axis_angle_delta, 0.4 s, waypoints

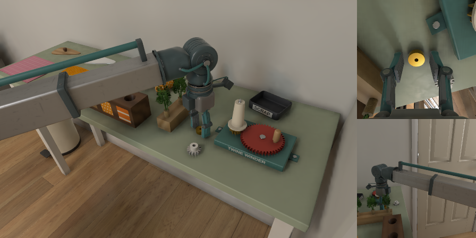R 678 -522 18, 0 0 -100, -45 -89 0, 44. Base. Camera 208 -781 492, 63 45 -63, 53 -84 -7

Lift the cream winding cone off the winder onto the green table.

position: -0.1 -1.5 4.6; rotation: -0.45 -0.88 -0.14 10.4; gripper: 4.7
base: 0.0 0.0 0.0
